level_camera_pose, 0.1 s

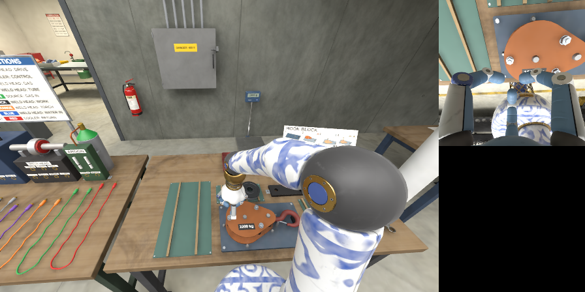R 50 594 369, -1 100 -1, 86 0 -50, 27, tips 0 -22 133, 19 11 133, -19 11 133. Base. Camera 745, 0 60 80, 100 0 0
R513649342499600499586500450027t500500500i500500500m500500500 B500500500

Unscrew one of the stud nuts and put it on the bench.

R512655343499600500573501431027t500499500
